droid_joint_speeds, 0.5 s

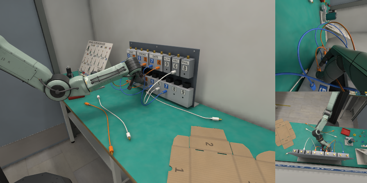R joints -5 36 68 52 -77 -126, 781 237 821, 68 32 -66, -43 90 0, 10, tips 19 35 148, 21 77 150, 8 52 89, -14 48 80. Torso joints 528. Base. Camera 547 -690 1194, 19 89 -41, 97 -23 -5

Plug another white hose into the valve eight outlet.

[0.08, -0.27, 0.64, -0.01, -0.29, 0.25, 0.92, 0.000, 0.000, 0.000, 0.000, 0.000, 0.000, 0.000, 0.000, 0.000, 0.000, 0.000, 0.000, 0.000, 0.000, 0.000, 0.000]
